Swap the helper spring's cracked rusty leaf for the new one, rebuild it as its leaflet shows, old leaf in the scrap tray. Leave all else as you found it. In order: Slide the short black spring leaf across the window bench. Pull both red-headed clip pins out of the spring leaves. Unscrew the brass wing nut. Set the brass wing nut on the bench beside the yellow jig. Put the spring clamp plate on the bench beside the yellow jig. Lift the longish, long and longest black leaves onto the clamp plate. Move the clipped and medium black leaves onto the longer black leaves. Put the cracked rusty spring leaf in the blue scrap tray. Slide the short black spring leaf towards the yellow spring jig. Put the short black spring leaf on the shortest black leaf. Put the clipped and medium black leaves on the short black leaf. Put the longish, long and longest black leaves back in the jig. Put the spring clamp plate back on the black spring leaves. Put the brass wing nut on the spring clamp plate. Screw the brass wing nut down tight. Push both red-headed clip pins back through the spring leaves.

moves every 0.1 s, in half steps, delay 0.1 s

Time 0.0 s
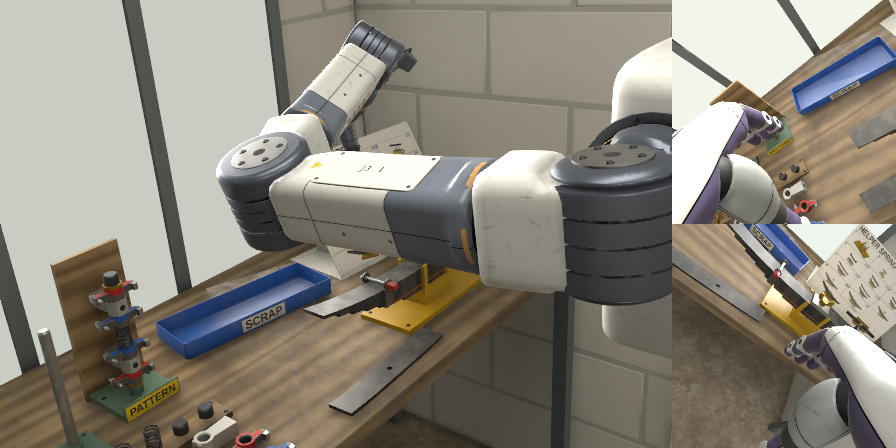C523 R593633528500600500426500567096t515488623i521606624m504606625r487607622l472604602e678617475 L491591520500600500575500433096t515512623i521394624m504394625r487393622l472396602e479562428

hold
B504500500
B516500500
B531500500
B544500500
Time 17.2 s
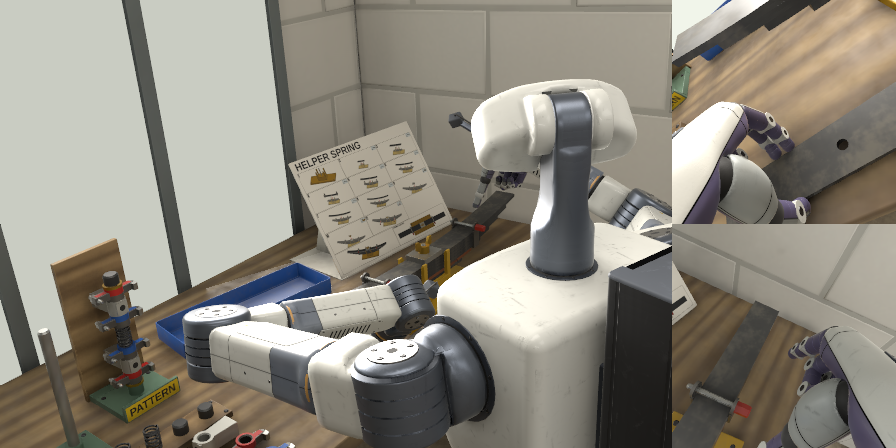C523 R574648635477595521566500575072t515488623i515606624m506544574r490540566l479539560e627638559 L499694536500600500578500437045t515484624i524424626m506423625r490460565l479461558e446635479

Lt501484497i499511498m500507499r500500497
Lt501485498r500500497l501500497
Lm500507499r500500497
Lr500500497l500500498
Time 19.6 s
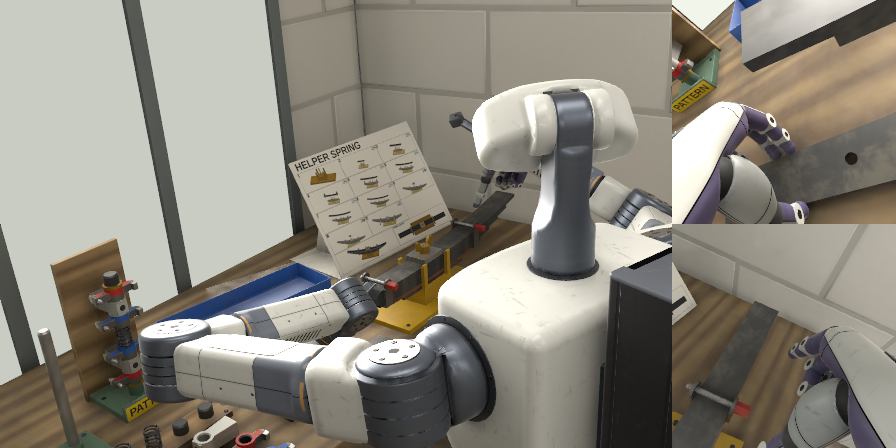C523 R574648635477595521566500575072t515488623i515606624m506544574r490540566l479539560e627638559 L471694536501600500587499450046t513487624i524428625m506424625r490459560l479460554e435632466

L461506532500496500500
L459506533500496500500t506488499r500500501
L461508532
L463508532
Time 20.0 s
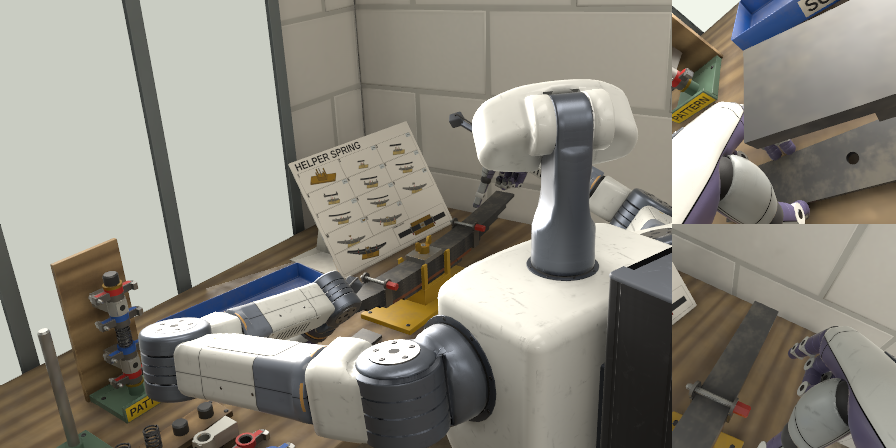C523 R574648635477595521566500575072t515488623i515606624m506544574r490540566l479539560e627638559 L464694543501600500587499451046t514487624i524427625m506424625r490459561l479460555e435632466

L468508528
L476506520
L484506513e501494504
hold
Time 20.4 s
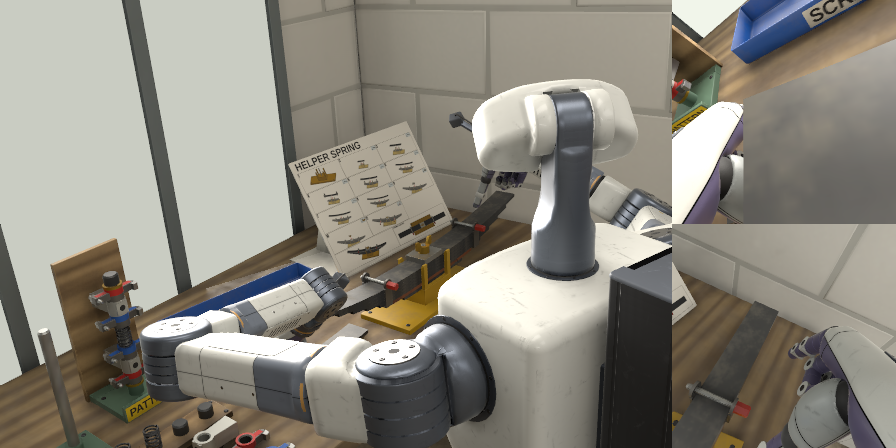C523 R574648635477595521566500575072t515488623i515606624m506544574r490540566l479539560e627638559 L460694547501600500587499451046t514487624i524427625m506424625r490459561l479460555e435632466

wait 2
L498502501500500500500
hold
Lt505489499i499502500m500504499
hold
L500500500500500500500
hold
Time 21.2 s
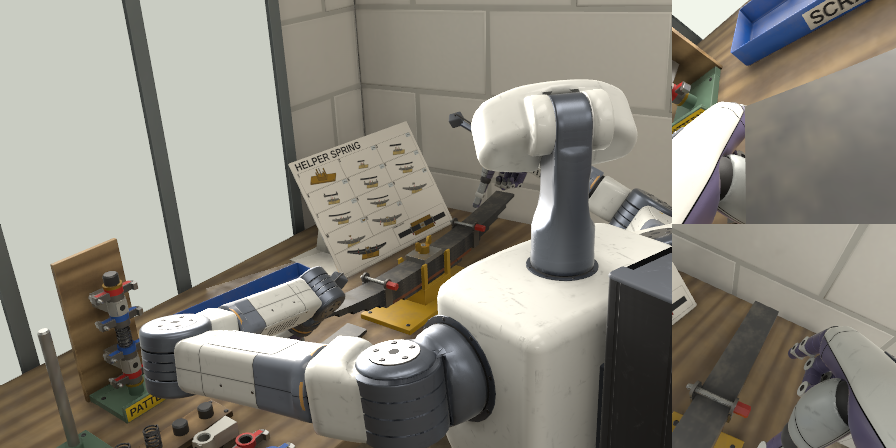C523 R574648635477595521566500575072t515488623i515606624m506544574r490540566l479539560e627638559 L460694547501600500587499451046t516486624i524426626m506423625r490459561l479460555e435630466

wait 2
L500500500500500500500
hold
Lt502492499
Lt498494500i500504500m500503500
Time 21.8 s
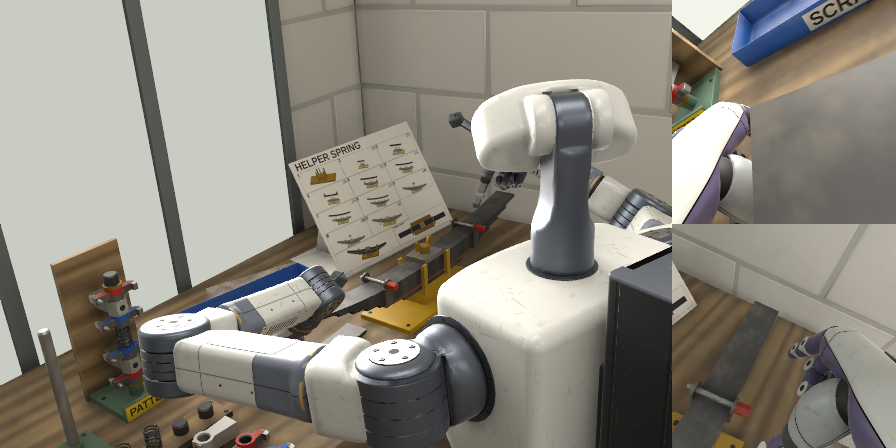C523 R574648635477595521566500575072t515488623i515606624m506544574r490540566l479539560e627638559 L460693547501600500587499450038t518480624i523427625m506425625r490459561l479460555e435630466

Lt497495500i500504499m500503500
L500506500t498496500i500502500m500502500l500500501
Lt498502500i500495500m500497500r500500502l500500502
Lt498511500i500487500m500490500
Lt498514500i500484500m500487501r499500503l500500502
Lt498515500l500500502
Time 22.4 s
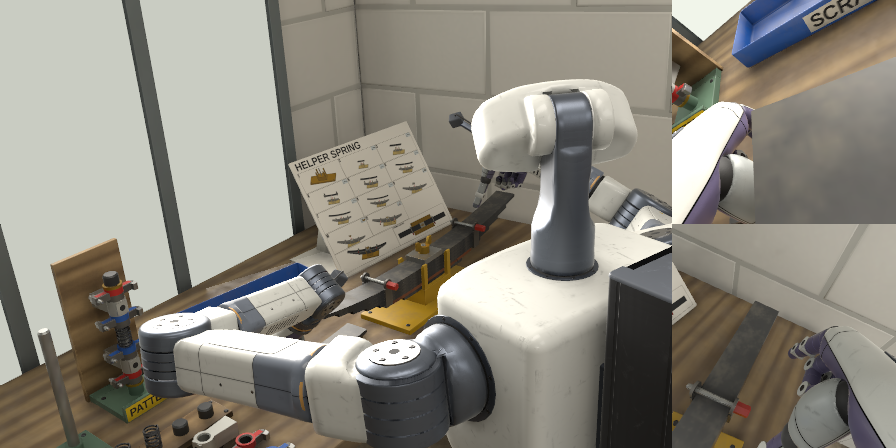C523 R574648635477595521566500575072t515488623i515606624m506544574r490540566l479539560e627638559 L459693547501600500587499451047t517482624i524421625m506419625r490459563l478460557e435630466

Lt498512500r500500502
Lt500504500
Lt500499500r500501501l500501501
Lr500501501
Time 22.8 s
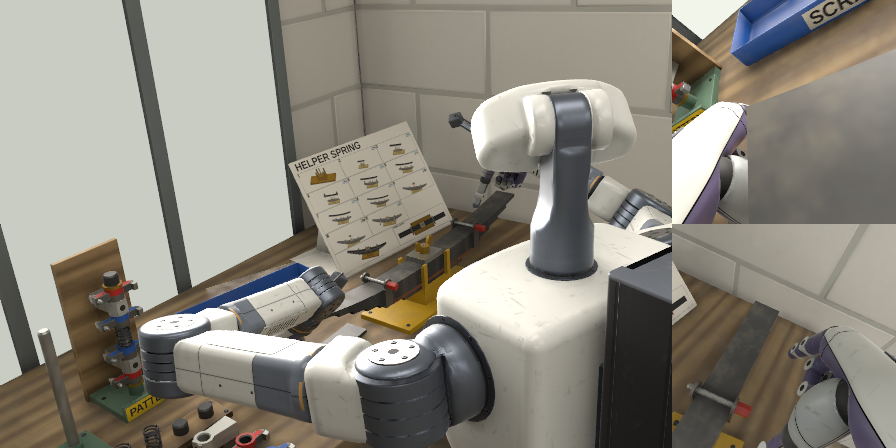C523 R574648636477595521566500575072t515488623i515606624m506544574r490540566l479539560e627638559 L460694547501600500587499451066t515494624i523413625m506413626r490459565l478461559e435630466

hold
Ll501500501
L498498501500496500500
L496490501
L496474500
L499456498
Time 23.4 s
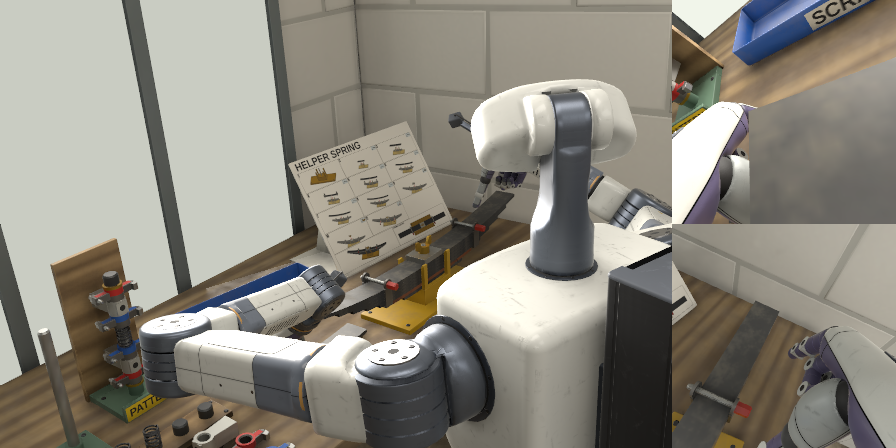C523 R574648636477595521566500575072t515488623i515606624m506544574r490540566l479539560e627638559 L459693547501600500588499452066t515494624i523413625m506413626r490460566l479461560e435629466

L502440495
L506424493
L510412492e496452500
L512404493e501448502
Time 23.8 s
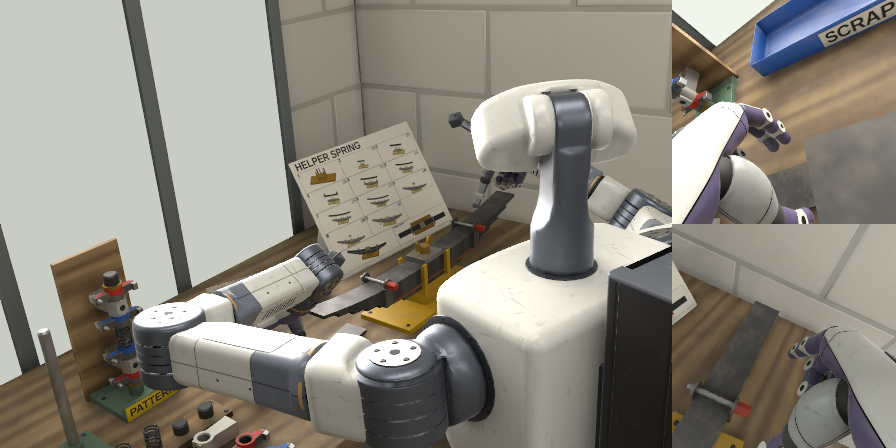C523 R574648636477595521566500575072t515488623i515606624m506544574r490540566l479539560e627638559 L460682546501600500588499452066t515494624i523413625m506413626r490460566l479461560e434625465

L514404492e503450503
L521410494499508503500e506452504
L532424498498520507500
L545440506497536510500
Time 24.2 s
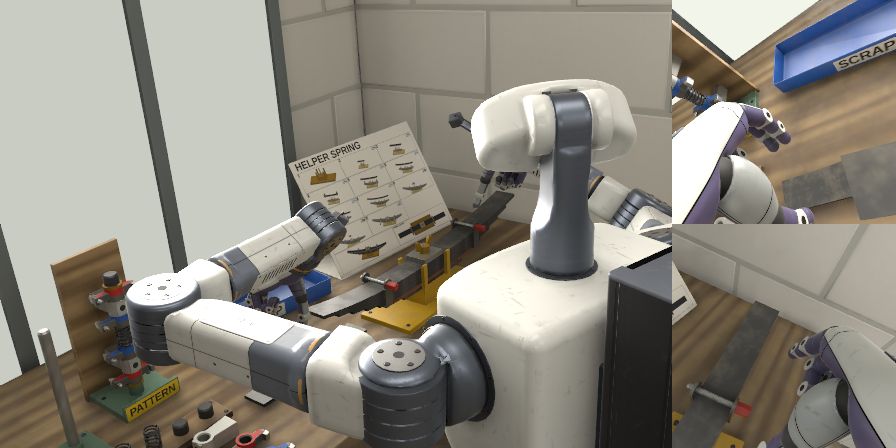C523 R574648636477595521566500575072t515488623i515606624m506544574r490540566l479539560e627638559 L464660545499600500586501449066t515494624i523413625m506413626r490460566l479461560e435612466

L558458512497548514500
L566468515498558516500
L567472517498560516500
L567474519498560516500e514476514
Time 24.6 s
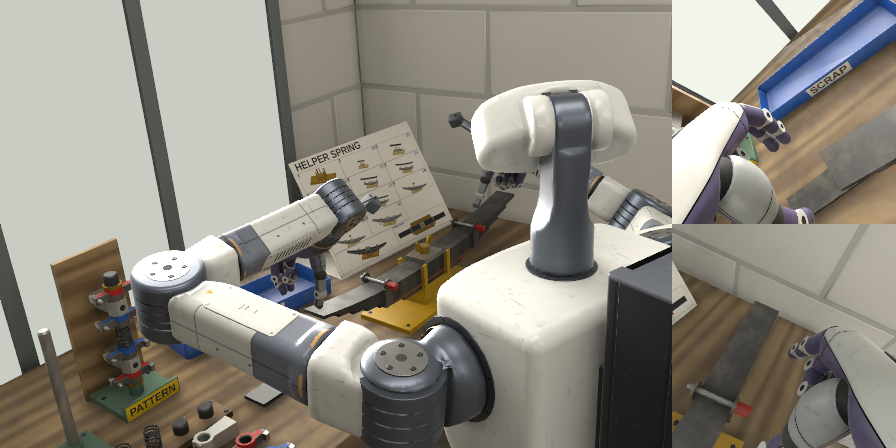C523 R574648636477595521566500575072t515488623i515606624m506544574r490540566l479539560e627638559 L475651547489599500562507422066t515494624i523413625m506413626r490460566l479461560e437608469

L571480524498562516500
L571488528498562516500
L574496536498560516500
L574502542498562516500
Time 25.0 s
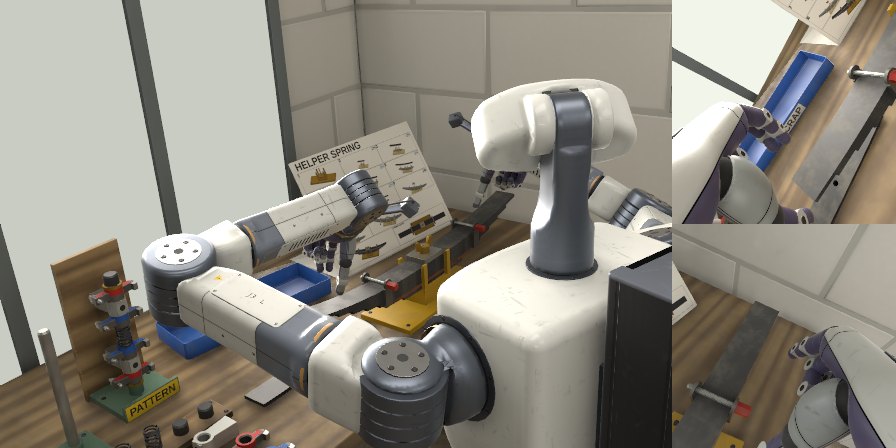C523 R574648635477595521566500575072t515488623i515606624m506544574r490540566l479539560e627638559 L490647553478597505521510403066t515494624i523413625m506413626r490460566l479461560e442605474

L575506544498562516500e529498531
L574508542498562516500e532498533
L574506542498560516500e535500534
L572506543498560516500e535504534
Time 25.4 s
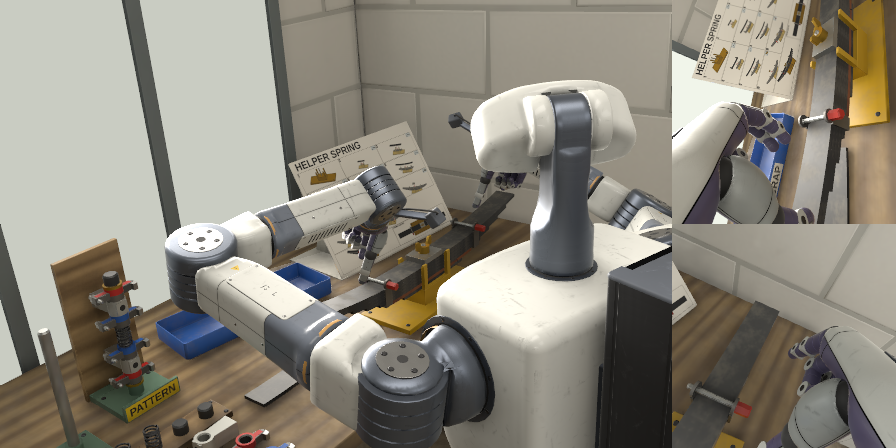C523 R574648636477595521566500575072t515488623i515606624m506544574r490540566l479539560e627638559 L505648562470594515476507403066t515494624i523413625m506413626r490460566l479461560e449605481

L570508542498560516500e540506536
L562506538499552513500e536508531
L545506528499538509500e528506523
L528502517500524506500
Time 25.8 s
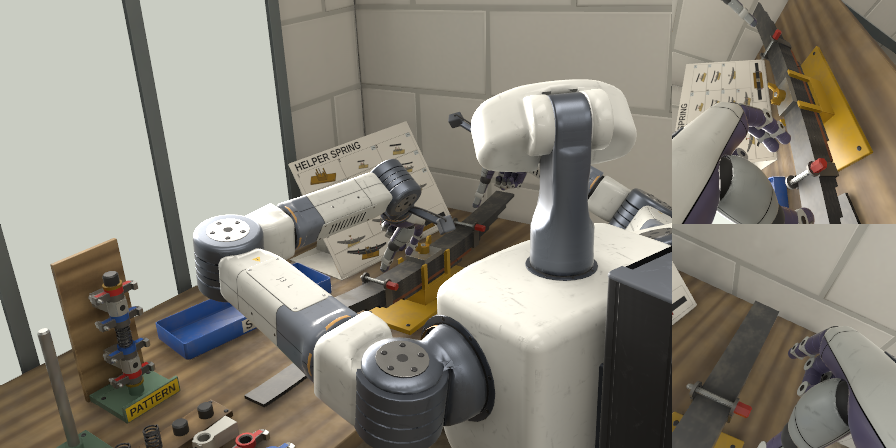C523 R574648636477595521566500575072t515488623i515606624m506544574r490540566l479539560e627638559 L519649571468591525440501420066t515494624i523413625m506413626r490460566l479461560e456606488

L511500506501512502500
hold
hold
hold
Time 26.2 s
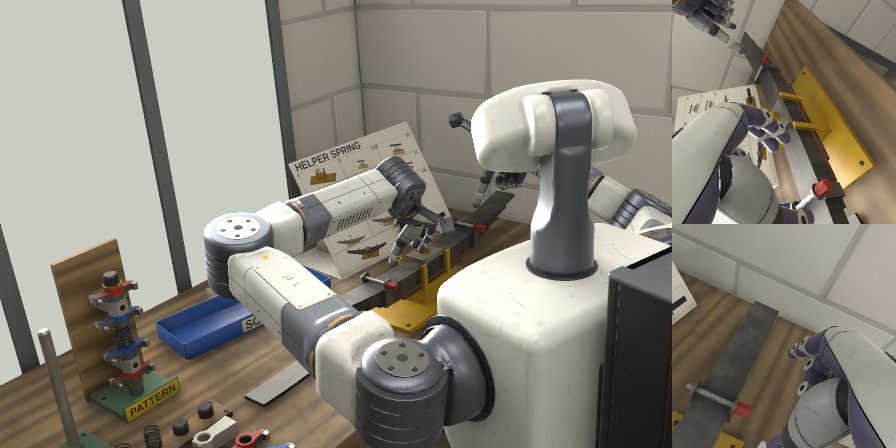C523 R574648636477595521566500575072t515488623i515606624m506544574r490540566l479539560e627638559 L521649572468591528434500425066t515494624i523413625m506413626r490460566l479461560e457606488

hold
Lt500501500i499498500m500503499
Lt500506501i497492501m499520492
Lt500513500i494486500m499537474
Lt500515499i493486498m500536459
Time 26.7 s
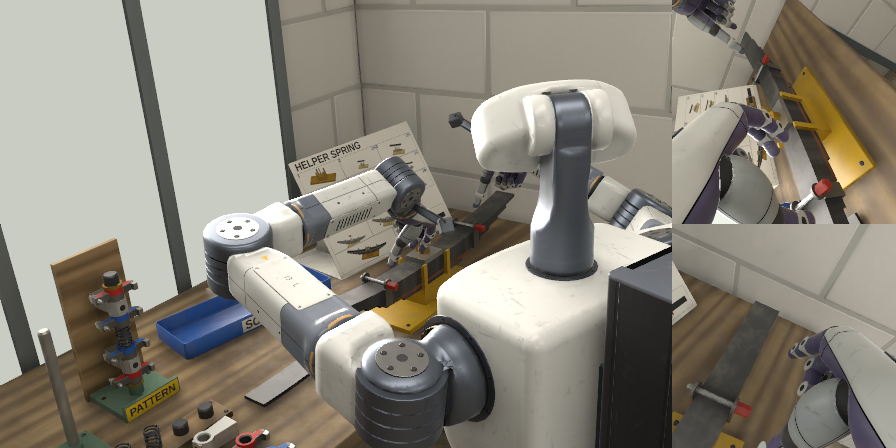C523 R574648636477595521566500575072t515488623i515606624m506544574r490540566l479539560e627638559 L521649572469591528434500425066t515501625i520404626m505435615r490460566l479461560e457606488

Lt500512498i495491498m501521461
Lm501507477
hold
Lm500500497
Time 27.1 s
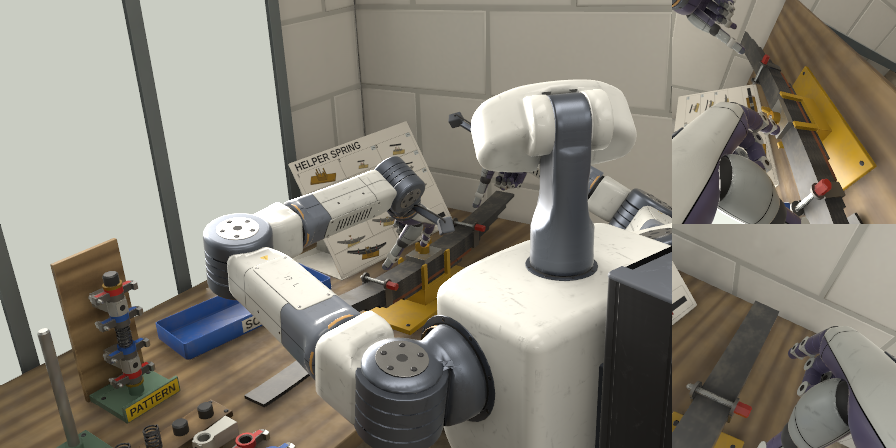C523 R574648636477595521566500575072t515488623i515606624m506544574r490540566l479539560e627638559 L521649572469591528434500425071t515512623i515395624m506456576r490460566l479461560e457606488

Rt500503501i500497501 Lt501497501i500506502
R499506503t500512502i500489502 L499506503t501488501i500511501m500500499
R497514503t500511501i500489501 L495514504t500489501i500513501
R493530505t500512500i500487500 L490528508t500487500i500511500
R490542508t500509500i500489500 L485540512t500488500i500511500
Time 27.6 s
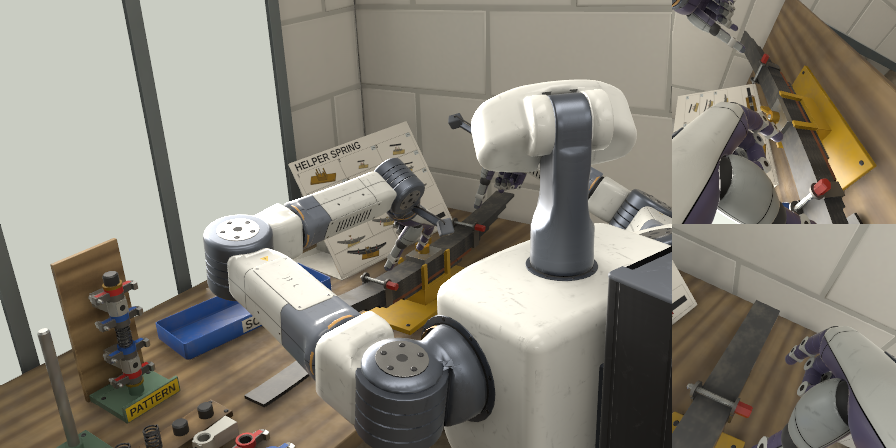C523 R574650636477595521566500575055t515499625i515594625m506544574r490540566l479539560e627639559 L521651573468591528434500425054t515501624i515408625m506456575r490460566l479461560e457608488

R489550511t500511500i500488500 L482548515t500487500i500512500
R487550511t500513500i500488500 L482548515t500487500i500511500
R489548511501500502500t500510500i500488500 L484546515t500489500i500512500
R490544508t500510500i500488500 L486540514t500490500i500512500
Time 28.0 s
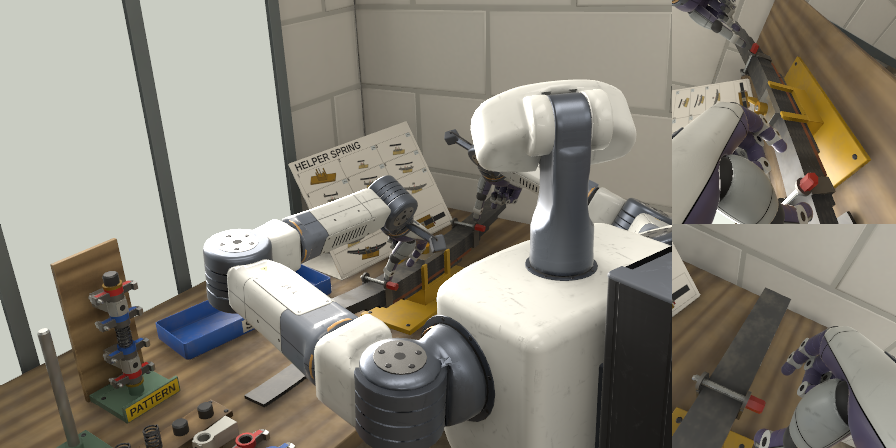C523 R571660638477595520566500575033t515513625i515578625m506544574r490540566l479539560e625644558 L517661576469591528434500425031t515485624i515422626m506456575r490460566l479461560e456614489

R492536507t500509500i500489500 L489534511t500491500i500511500
R494528507t500509500i500495500 L490528508t500491500i500506500
R495520504t500500499 L491520505t500499499i500504499e500502500
R496512501t500505498i500492498m500500499r500500499l500500499e498500501 L495512504t500494499i500509498m500500498r500500499l500500498e500498500
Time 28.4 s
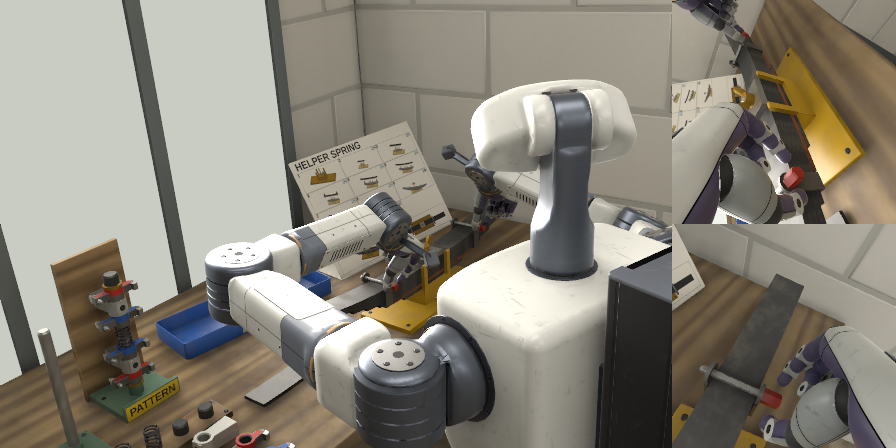C523 R570667640477595521566500575017t515524625i516568626m506544574r490540566l479539560e624646557 L515668578468591528434500425014t515474624i516434626m506456574r490460566l479461560e456617489

R498506501t500502500i500499500m500500501r500501500 Lt499500500i500501500m501500500r500500501l500500499
Rt500507500i500495499m500500499r500500499 L500502500t500494499i500505499m500500499r500500499
R500502500t500511498i501491497m500500497r500500497l501500498 Lt500500501i500496501m500500501r500500501l500500501
Rt499500500i499500500m500500501r500500501l500500501 Li499497501
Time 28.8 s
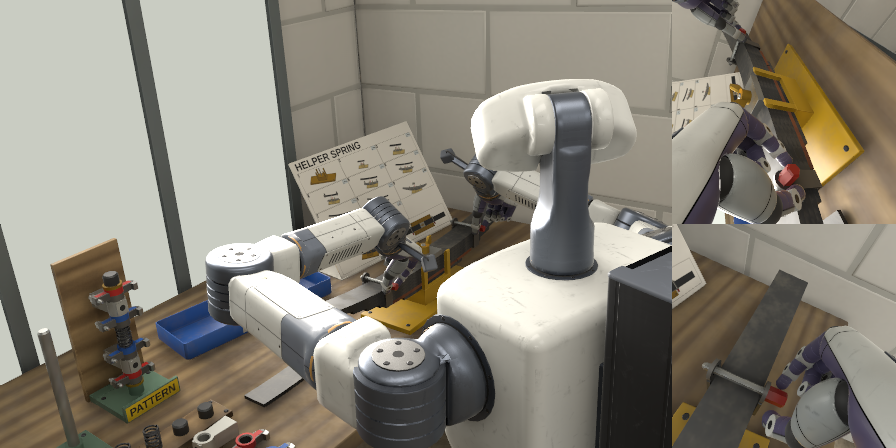C523 R569668640477595521566500575010t515528624i516563625m506544573r490540565l478539559e624646557 L514669578468591528434500425008t515471624i516439625m506456573r490460565l479461559e456617489

Rt500503499i500497499m500500501r500501500l501500500 Lt500501501
Rt500496502i499506502m500500502r500500502l500500501
Rt500498501
hold
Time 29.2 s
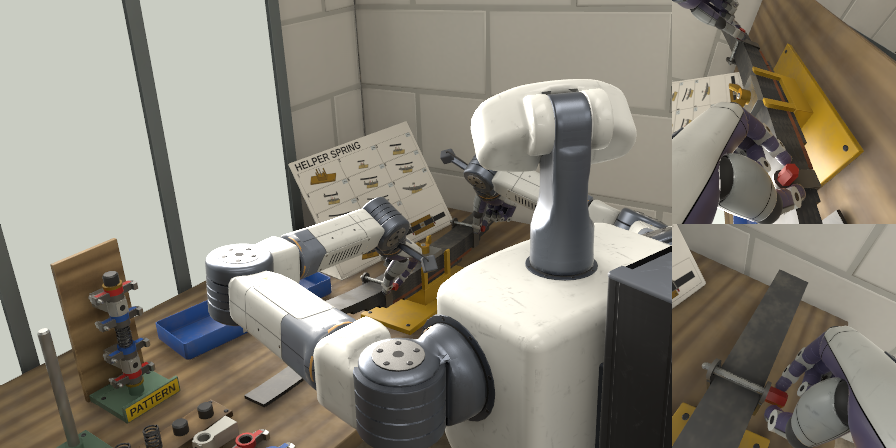C523 R569668640477595521566500575009t515530624i515563625m506543574r490540566l479539559e624646557 L514669578468591528434500425011t515472625i515435626m506456574r490460566l478461560e456617489

Ri500501500
Rt500506500i500494500 Lt500493500i501507500
Ri500495500
Ri501494500 Lt500494500i501507500
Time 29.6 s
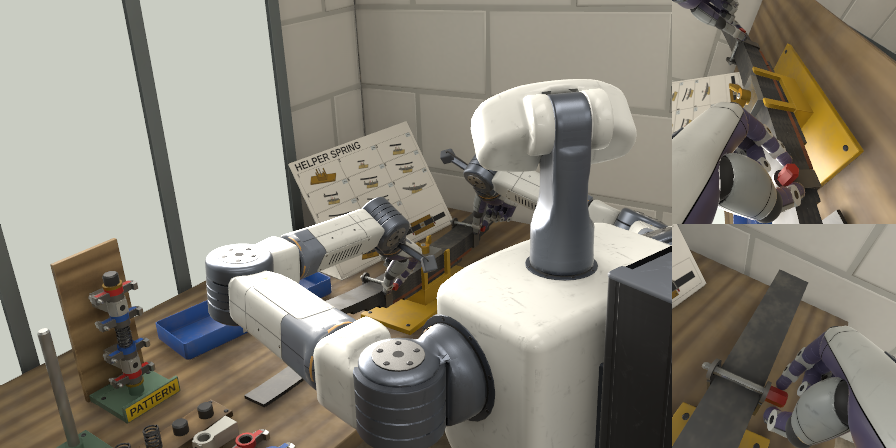C523 R569668640476595521566500575005t515532624i515561626m506543574r490540566l479539559e624646557 L514669578468591528434500425004t515467625i516440626m506456574r490460566l478461560e456617489

Rt500505500i501494500 Lt500496500
Rt500501499i500498499 Lt500493498i501508498m500500499r500500499
Rt501507498i501492497m500500499r500500499l500500499 Lt501487495i502514494m500500497r500500497l501500497
Rt501514495i502486494m500500497r500500497l501500497 Lt502482493i503519492
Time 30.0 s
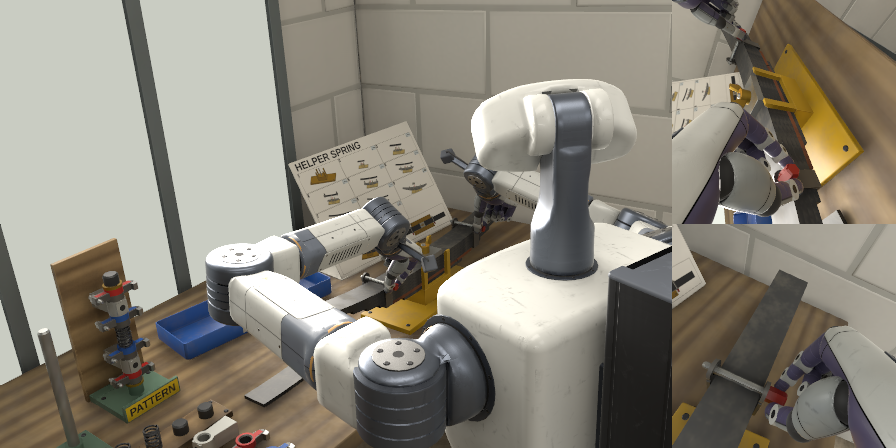C523 R569668640476595521566500575002t515534624i516559625m506544574r490540566l479539559e624646557 L514669578468591528434500425001t515466625i516442626m506456573r490460565l479461559e456617489

Rt502517494i503483494 Lm500500497r500500497
Ri503484494m500500497r500500497l501501497 Lt502482493m500500497r500500497l501500498
Rm500500497r500500497 Lt502482494m500500497l501500498
Rm500500497l500500498 Lm500500497r500500497l500500498
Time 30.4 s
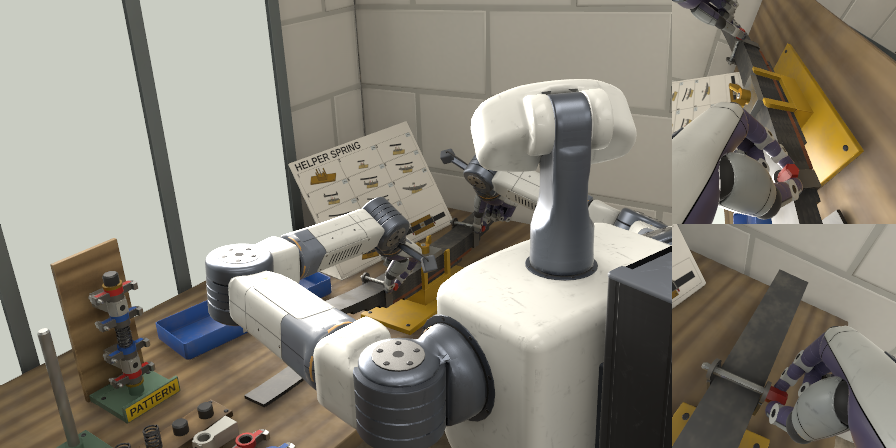C523 R569668640477595521566500575001t515535624i516559625m506544571r491540563l479540556e624646557 L514669578468591528434500425001t515465624i516442625m507456570r490460562l479461556e456617489

Rm500500497r500500497l500500498 Lm500500497l500500498
Lm500500497r500499497l500500498
Rm500500497r500500497l500501498
L502500499m500500497r500499498l500499498
R503500497m500500497r499501498l500501498 L503500497
R508500493 L510500492m500499498r500499498
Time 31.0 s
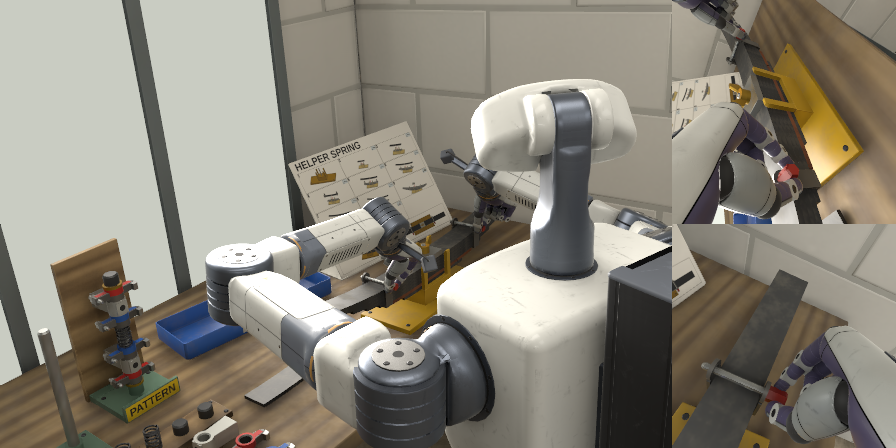C523 R569668640477595521566500575001t515535624i516559625m507544565r491540558l479541552e624646557 L515669578468591528434500425001t515465624i516442625m507456564r490459558l479460552e456617489

R516500485 L516498485
R522500481m500501498r500502499l500501499 L525498477m500499499r499499499l500499499
R530500473 L533498470
R538498466 L541500463
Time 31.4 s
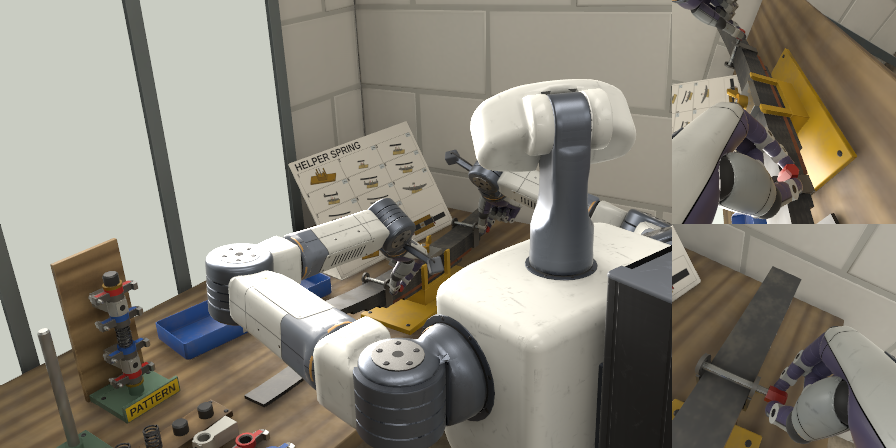C523 R573669637477595521566500575001t516535624i516559625m507545563r490542557l478542551e630647555 L519669575469591528434500425001t515465624i516442625m507455563r490458556l478459551e456617489

R544500459 L545500461
R544502459 L548504462
R536508460 L547512471
R522522463 L544524487
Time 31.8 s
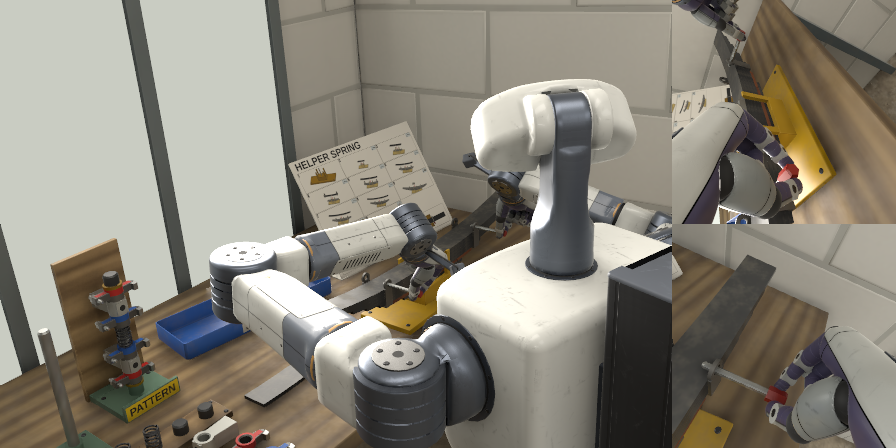C523 R582669629477595521567500575001t516535624i516559625m507545562r490542556l478542551e642646550 L528669567468591528434500425002t515465624i516442625m507455563r490458556l478459551e458618491

R505542468e526502484 L539542511e537516522
R489556472 L537554529
R481564473 L534560538
R473566476 L532560539500502500500e547560522
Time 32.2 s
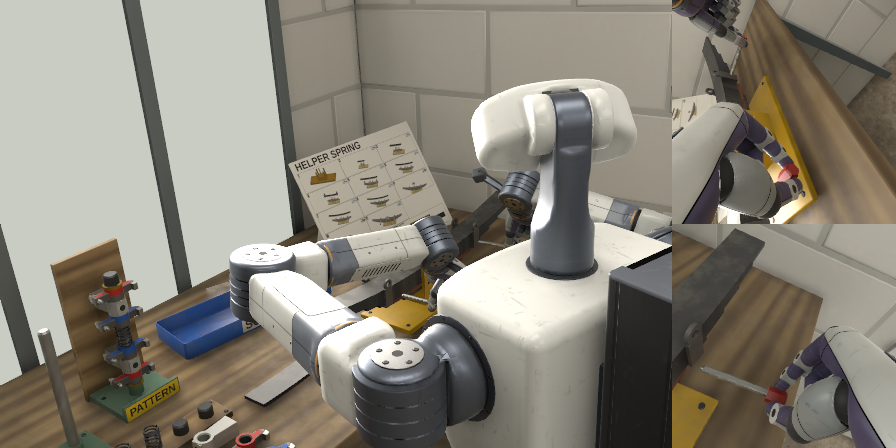C523 R582678622477595521567500575001t515535624i516559625m507545562r490542556l478542551e645649547 L536678570468591528434500425002t515465624i516442625m507455563r490458556l478459551e467623496

R473556485 L526554539e539580511
R470546495 L515546537e534576506
R469528510 L494530534e517544500
R469516519 L480518531
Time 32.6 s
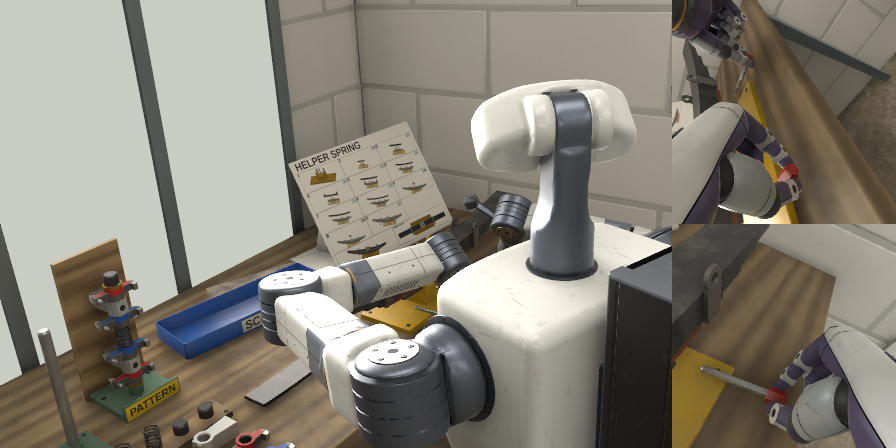C523 R577688619477595521566500575001t515535624i516559625m507545562r490542556l478542551e643653547 L540688577469591527433499425002t515465624i516442625m507455563r490458556l478459551e473634498

R471508524 L472510528
R475508523 L473508524
R481508518 L479510519
R488510509 L489510511
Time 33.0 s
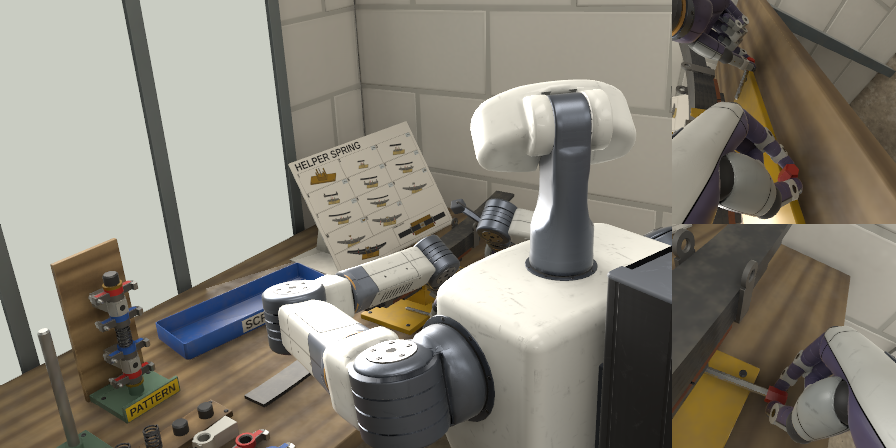C523 R571691624477595521566500575001t515535624i516559625m507545562r490542556l478542551e634656550 L535691583469591528433500425002t515465624i516442625m507455563r490458556l478459551e473637497

R495508504 L495508504
R500506500 L498506501
hold
hold
